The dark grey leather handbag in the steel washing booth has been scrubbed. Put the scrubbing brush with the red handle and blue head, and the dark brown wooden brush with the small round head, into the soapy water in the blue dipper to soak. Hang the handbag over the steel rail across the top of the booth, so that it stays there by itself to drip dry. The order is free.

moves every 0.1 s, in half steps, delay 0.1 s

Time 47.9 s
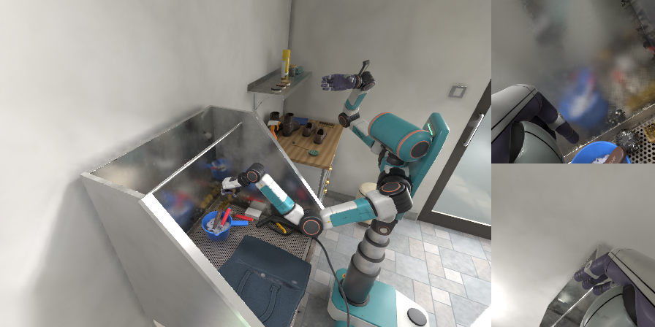C532 R603566525450486414413507549093t515490622i521603619m504605623r487605619l472601598e661640597 L479690476483598507593518468011t515473622i515432623m506463587r491469578l482468570e569693431

Lt500499499
Lt500501500i500497500m500500502
Lt500511501i501487500m499492514r499498507l500500503
Lt500523502i503475498m498474529r497483530l499495516
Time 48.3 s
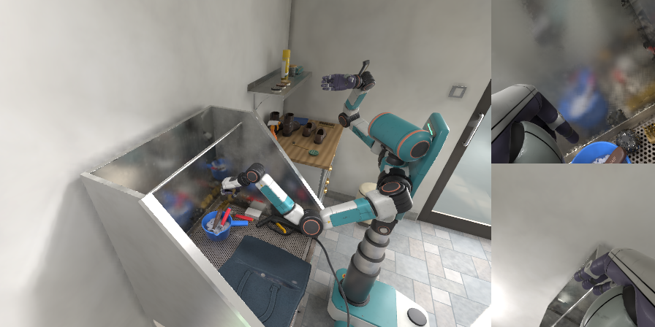C532 R603566525450486414413507549093t515490622i521603619m504605623r487605619l472601598e661640597 L479690476483598507593518468015t515475622i515428623m506462590r491469579l482468571e569693431

Lt500532500i502471496m498445533r494453543l493471533
Li504477496m499445523r497437534l489446530
Lt500517498i504487497r498448515l490441514
Lm500481500r501466499l494457498
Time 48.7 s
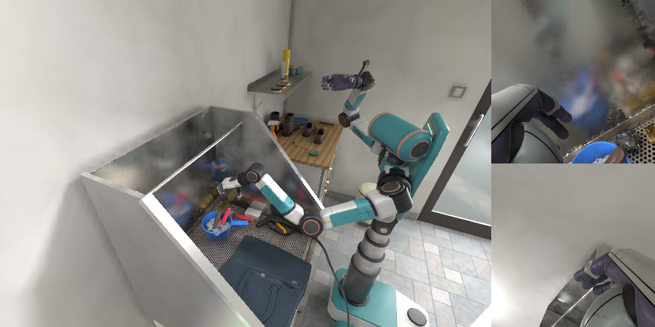C532 R603566525450486414413507549093t515490622i521603619m504605623r487605619l472601598e661640597 L479690477483598507593518468089t515506623i520399619m504405624r487411623l472421606e569693431

Lm500489499r501484497l500481495
Lm500499499r501493498
L509498488501500502500t500497500i500503502m500505500r500502499l502502501
L521498472503502505500t500493500i500506502m500511500r500508500l501505502
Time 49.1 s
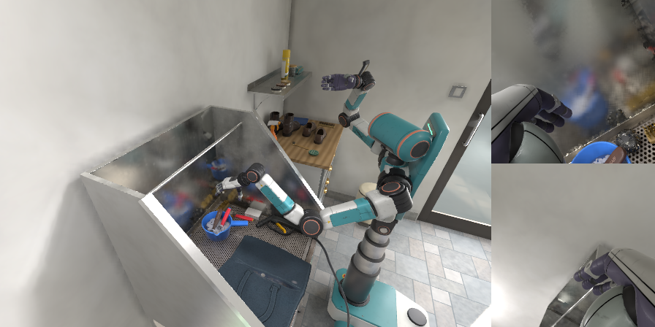C532 R603566525450486414413507549093t515490622i521603619m504605623r487605619l472601598e661640597 L480690476483598507593519468093t515509622i521397619m504400623r488397620l472402601e569694430

L536500449502502507500t500490500i500509503m500511500r500510500l501507503
L549500428504504509500t500489500i500508502m500511500r500511500l500508503
L559500416506504510500t500489500i500507502m500511500r500510500
L564500411505504512500t500489499i500508501m500506500r500510500l500507502
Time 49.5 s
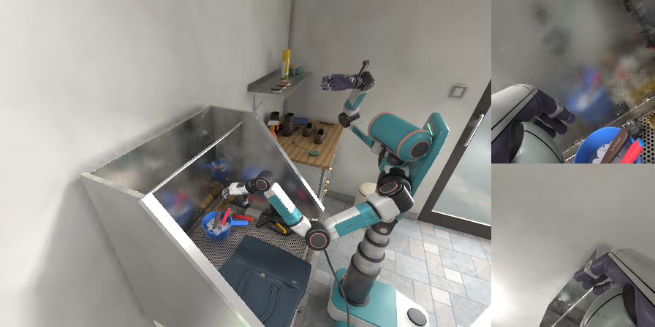C532 R603566525450486414413507549093t515490622i521603619m504605623r487605619l472601598e661640597 L490690462476596511591526467072t515497622i521407622m504413623r488410620l472411604e576704416

L566500412505506512500t500491500i500509501m500505500r500509500l500506502
L564500411507506512500t500492500i500508501m500504500r500503500l500505502
L564502409507504512500t500494500i500507500r500504500l500499500e568542429
L564506409505504512500t500499500i500504500m500502500l500501500e574542438
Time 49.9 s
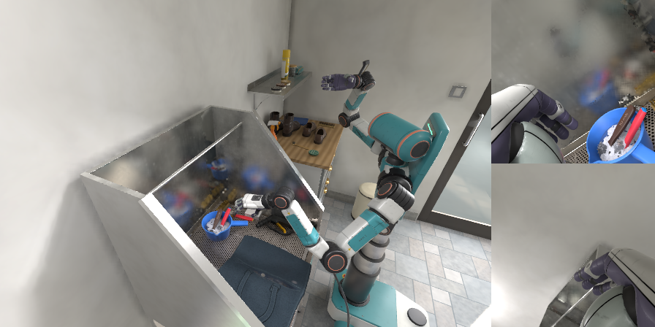C532 R603566525450486414413507549093t515490622i521603619m504605623r487605619l472601598e661640597 L504690443466593516586537465054t515487622i521417623m504419623r488417620l472417606e590713399

L564510409505506512500t500505500i500498500r500500499l501500500e578540446
L562514409505506512500t500503500i500499500r500501500l500502501e584540455
L562518411505504512500t500498500i500502500e587540466
L564522411505504512500t500487499i500508500m500503500r500501500l500501500e588538477
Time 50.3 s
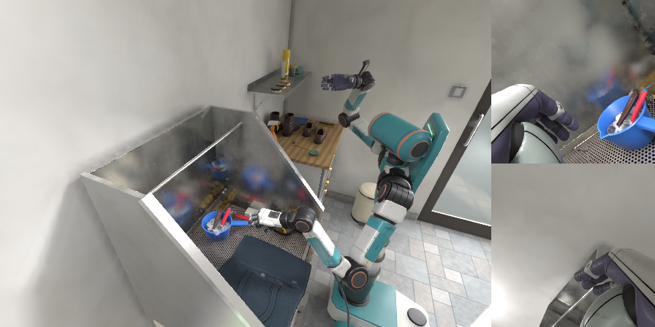C532 R603566525450486414413507549093t515490622i521603619m504605623r487605619l472601598e661640597 L517693423458588522580547464055t515489622i521418623m504420623r488419620l472417606e608722389

L564526411505506512500t499500500i500499500m500501500e588538487
L562530411506506510500t499500500i500501500e583534496
L560534412506504510500t500503500i500499500m500499500
L559536414505504512500m500499500l501502501
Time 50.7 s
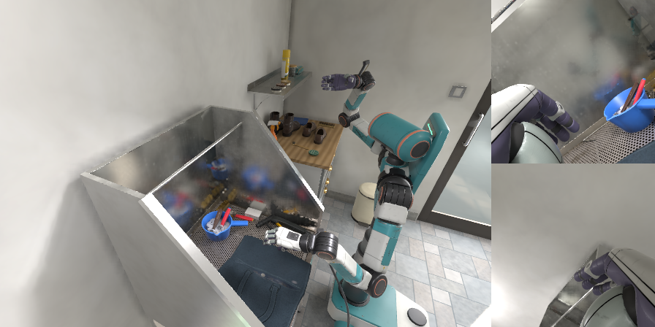C532 R603566525450486414413507549093t515490622i521603619m504605623r487605619l472601598e661640597 L531698405451583527574556463050t515485622i521420623m504421623r488419619l472418606e627730388

L559540414505504512500
L560542412506504510500l500501500
L561542414506504510500l500499500
L561542416505504512500e544512513
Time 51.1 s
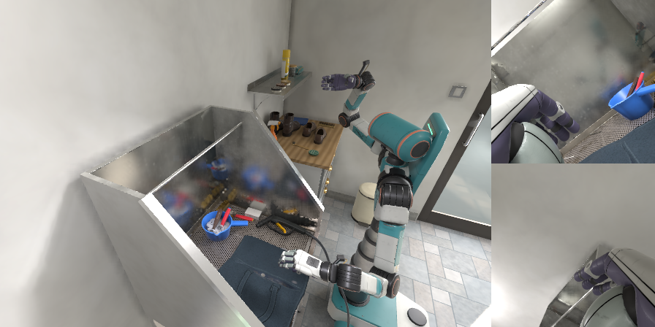C532 R603566525450486414413507549093t515490622i521603619m504605623r487605619l472601598e661640597 L544707386445577532568563463050t515485622i521420623m504420623r488419619l473419607e642734390

L558546418505504512500
L555552423506504510500
L544562441504504507500
L530572464
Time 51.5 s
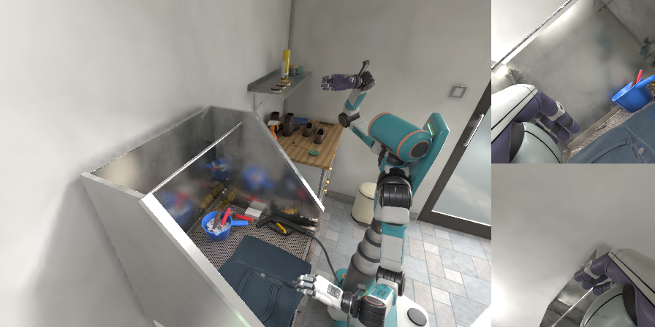C532 R603566525450486414413507549093t515490622i521603619m504605623r487605619l472601598e661640597 L556718371440571536561570463049t515485622i521420623m504420623r488419619l473418606e649735392

L517572482
L510564492500500500500
L505544497
L502522499
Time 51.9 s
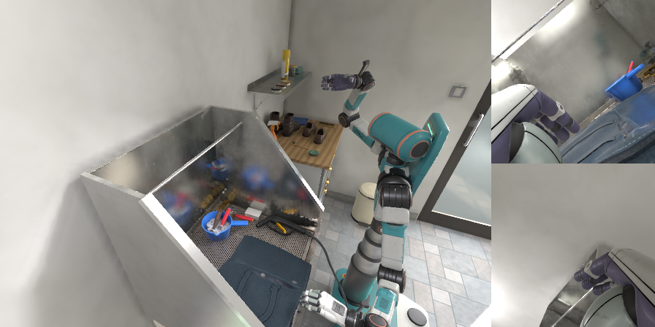C532 R603566525450486414413507549093t515490622i521603619m504605623r487605619l472601598e661640597 L558731368439570537560571464049t515485622i521420623m504420623r488419619l473418606e651737396

L500508498
hold
hold
L492506506
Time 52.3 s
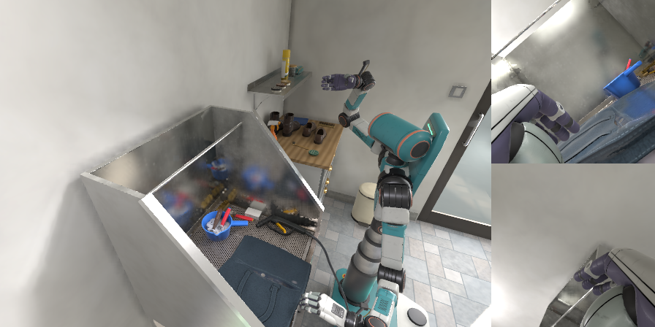C532 R603566525450486414413507549093t515490622i521603619m504605623r487605619l472601598e661640597 L558733368439571537560571463049t515485622i521420623m504420623r488419619l473418606e651737396

L480516513
L470524519
L463526524
L465518522
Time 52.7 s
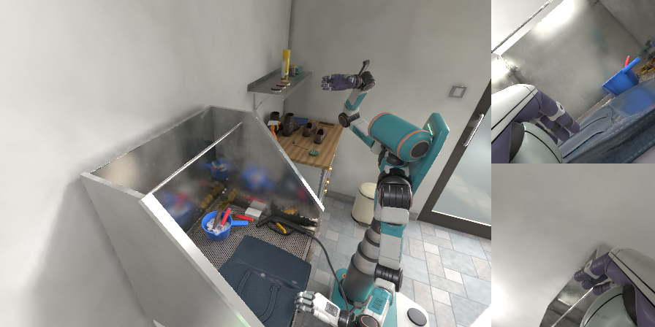C532 R603566525450486414413507549093t515490622i521603619m504605623r487605619l472601598e661640597 L552737372440571537561571463049t515485622i521420623m504420623r488419619l473418606e648738398

L470508519
L476504514
L481500512
L486500507
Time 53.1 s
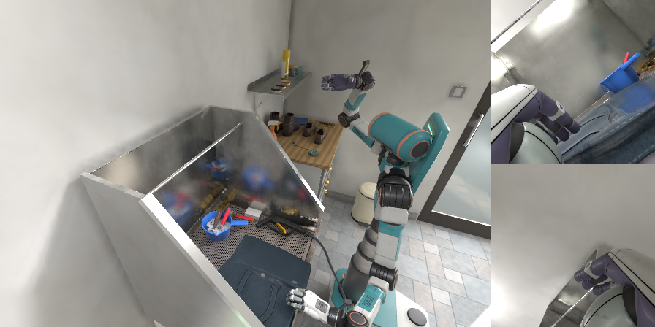C532 R603566525450486414413507549093t515490622i521603619m504605623r487605619l472601598e661640597 L546739375440571537561571463050t515485622i521420623m504420623r488419619l473418606e645739400

L490500506
hold
hold
Lt500498500m500502500r500502500l500501500
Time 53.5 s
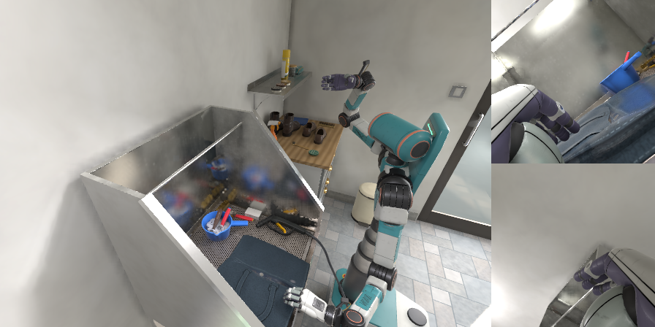C532 R603566525450486414413507549093t515490622i521603619m504605623r487605619l472601598e661640597 L545739376440571536561571463050t515485622i521420623m504420623r488420619l473419606e644739400

Lt500495500i500503500m500505500r500505500l500505501
Lm500505500l500504501
Lm500505500r500505500l500502500
Li500505500m500505500r500505500l500503501
Li500506500m500505500r500505500l500505501
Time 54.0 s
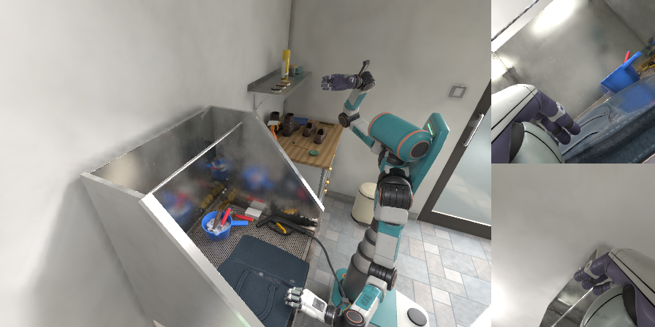C532 R603566525450486414413507549093t515490622i521603619m504605623r487605619l472601598e661640597 L545739376440571536561571463042t515482622i521424623m504427623r488426619l473422607e644739400

Lt500496500i500507500m500505500r500505500
Lt500495500i500507500m500505500r500505500l500505500
Lt500495500i500507500m500505500r500505500
Lt500494500i500507500m500505500r500505500l500503500
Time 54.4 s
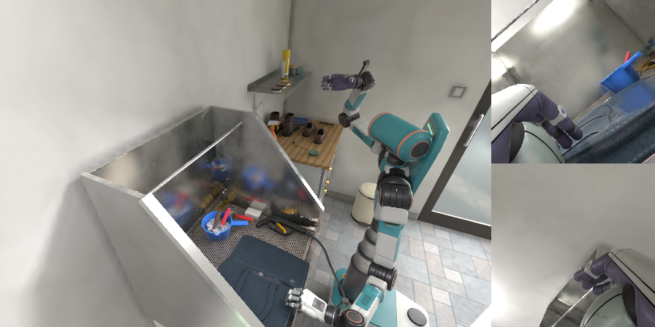C532 R603566525450486414413507549093t515490622i521603619m504605623r487605619l472601598e661640597 L545739376440571537561571463032t515480622i521433623m504433623r488432619l473429608e644739400

Lt500494500i500507499m500505500r500505500l500505500
Lt500493500i500506499m500505500r500505500l500506500
Lt500493499i500505499m500505500r500505500
Lt500492499m500505500r500505500l500505500
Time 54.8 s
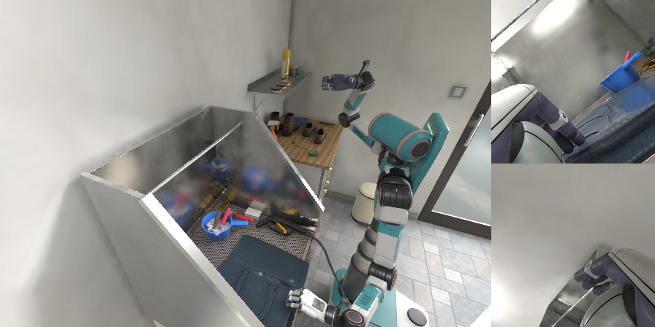C532 R603566525450486414413507549093t515490622i521603619m504605623r487605619l472601598e661640597 L545739376440571537561571463022t515476623i521439622m504439623r488438619l472435608e644739400

Lt500492499m500505500r500505500l500504500
Lm500506500r500505500l500504500
Lt500497499i500501500m500507499r500505500l500505500
Lm500508499r500506500
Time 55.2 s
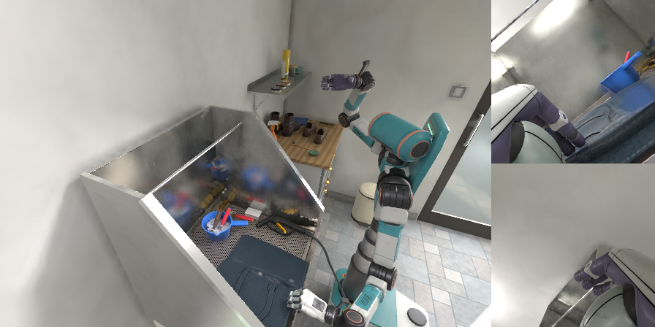C532 R603566525450486414413507549093t515490622i521603619m504605623r487605619l472601598e661640597 L545739376440571537561571463018t515474623i521441622m504442624r488443620l472440608e644739400

Lm500508499r500506500l500505500
Li500504499m500508499r500507499l500505499
Lm500508498r500507499l500505499
Li500504499l500505499
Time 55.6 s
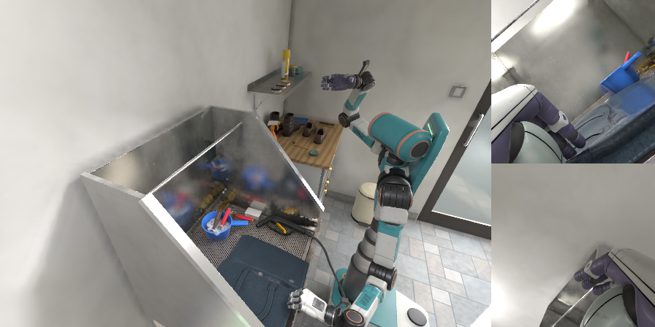C532 R603566525450486414413507549093t515490622i521603619m504605623r487605619l472601598e661640597 L545739376439571537560571463016t515476623i521444621m503447625r487448621l472446607e644739400

Li500503499m500505498l500501500
Li500503499l500502500
Li500503499m501504498l501502500
Li500501500
Lt500496499
Li500501499
Li500503499
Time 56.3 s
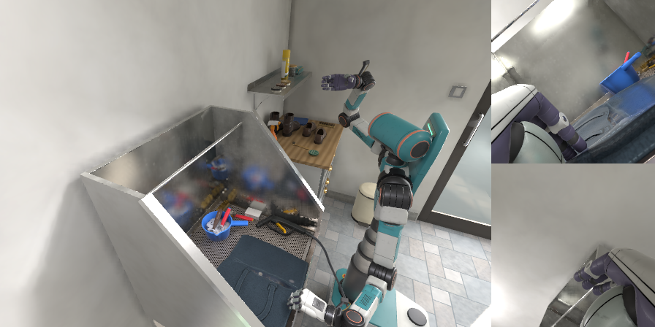C532 R603566525450486414413507549093t515490622i521603619m504605623r487605619l472601598e661640597 L545739376439571537560571463013t515476623i521448620m504448624r486448621l473450606e644739400

hold
Li500492502
Li500495501
Li500499500
